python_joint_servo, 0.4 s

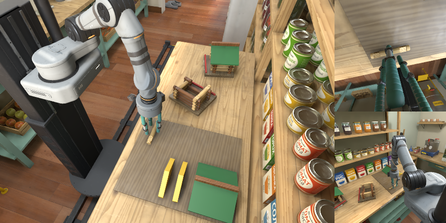R joints -71 94 52 111 -5 20 -60, 431 10 41, -1 1 -100, 51 -86 -1, 44. Torso joints 841. Base. Camera 668 -496 814, -20 61 -76, 95 30 -1
arm.servo_j([-1.236, 1.648, 0.903, 1.939, -0.079, 0.354, -1.051])
arm.gripper.move(0.044)
torso.move(0.841)
base.move(0.000, 0.000, 0.000)

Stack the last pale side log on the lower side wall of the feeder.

arm.servo_j([-1.236, 1.646, 0.945, 1.926, -0.067, 0.318, -1.043])
